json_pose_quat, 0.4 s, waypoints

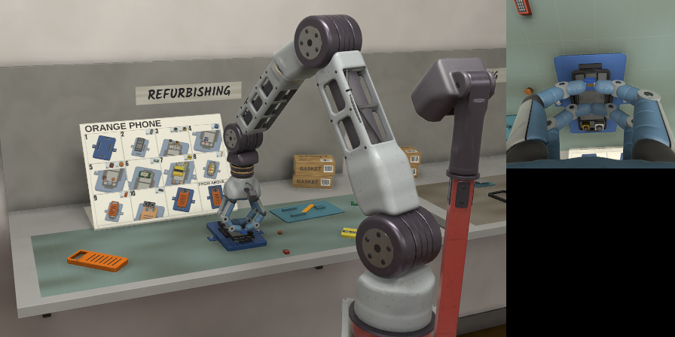R 683 -342 34, 2 -2 -100, 87 49 1, 10, tips 18 -13 131, 18 13 131, -18 6 130, -18 -5 130. Base. Camera 436 1169 661, 14 -95 -29, -99 -14 1
{"arm": {"position": [0.683, -0.342, 0.034], "rotation": [0.015, 0.504, 0.863, -0.004], "gripper": 0.010, "thumb": [0.018, -0.013, 0.131], "index": [0.018, 0.013, 0.131], "middle": [-0.018, 0.006, 0.130], "ring": [-0.018, -0.005, 0.130]}, "base": [0.000, 0.000, 0.000]}

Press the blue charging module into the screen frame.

{"arm": {"position": [0.682, -0.339, 0.027], "rotation": [0.009, 0.503, 0.865, -0.002], "gripper": 0.000, "thumb": [0.018, -0.008, 0.128], "index": [0.018, 0.004, 0.126], "middle": [-0.018, 0.000, 0.126], "ring": [-0.018, 0.001, 0.126]}}
